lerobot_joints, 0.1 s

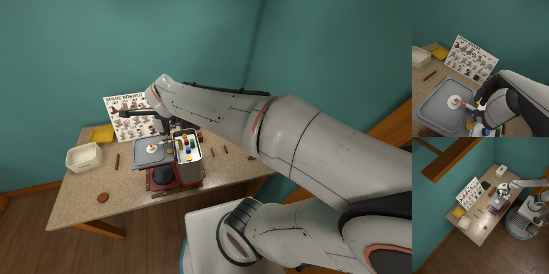R joints -28 -19 128 -28 48 28, 456 205 339, -8 12 -99, 100 -1 -9, 21, tips 21 45 177, 34 88 179, 9 88 178, -14 57 94, -30 56 84. Torso joints 515. Base. Camera 15 139 827, 62 -15 -77, -24 -97 0
{"j1.pos": -28.5, "j2.pos": -18.9, "j3.pos": 127.8, "j4.pos": -28.0, "j5.pos": 47.6, "j6.pos": 28.0, "grip.pos": 16, "thumb_x.pos": 21.4, "thumb_y.pos": 45.1, "thumb_z.pos": 176.8, "index_x.pos": 34.1, "index_y.pos": 87.7, "index_z.pos": 178.6, "middle_x.pos": 9.2, "middle_y.pos": 87.5, "middle_z.pos": 178.0, "ring_x.pos": -13.9, "ring_y.pos": 57.1, "ring_z.pos": 93.8, "little_x.pos": -30.0, "little_y.pos": 55.6, "little_z.pos": 84.4, "t1.pos": 515.0, "forward.pos": 0.0, "left.pos": 0.0, "turn_left.pos": 0.0}

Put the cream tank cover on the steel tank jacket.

{"j1.pos": -24.1, "j2.pos": -18.4, "j3.pos": 127.5, "j4.pos": -24.4, "j5.pos": 46.3, "j6.pos": 22.3, "grip.pos": 21, "thumb_x.pos": 21.5, "thumb_y.pos": 41.3, "thumb_z.pos": 176.8, "index_x.pos": 34.1, "index_y.pos": 91.6, "index_z.pos": 178.6, "middle_x.pos": 8.5, "middle_y.pos": 92.2, "middle_z.pos": 178.0, "ring_x.pos": -13.9, "ring_y.pos": 57.3, "ring_z.pos": 93.3, "little_x.pos": -30.3, "little_y.pos": 56.3, "little_z.pos": 83.7, "t1.pos": 515.0, "forward.pos": 0.0, "left.pos": 0.0, "turn_left.pos": 0.0}
